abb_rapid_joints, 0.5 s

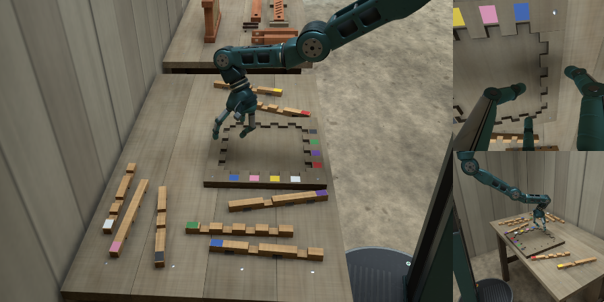R joints 3 47 34 14 -111 22, 568 -4 91, 12 -2 -99, 90 -41 11, 94, tips 0 -14 153, 66 38 153, -66 38 153. Torso joints 813. Base. Camera 256 1132 890, 24 -77 -60, -96 -27 -4
MoveAbsJ [3.2,46.9,33.7,13.9,-111.3,22.0], vmax, fine, tool0;
g_MoveTo 94.5;
Set_thumb [0.0,-14.0,152.8];
Set_index [66.1,38.1,152.9];
Set_middle [-66.1,38.2,152.9];
Set_torso [812.6];
Set_base [0.0,0.0,0.0];

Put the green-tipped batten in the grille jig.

MoveAbsJ [-10.9,42.5,42.7,33.2,-100.5,59.8], vmax, fine, tool0;
g_MoveTo 94.7;
Set_thumb [0.0,-13.8,152.7];
Set_index [66.0,38.4,152.8];
Set_middle [-66.0,38.4,152.8];
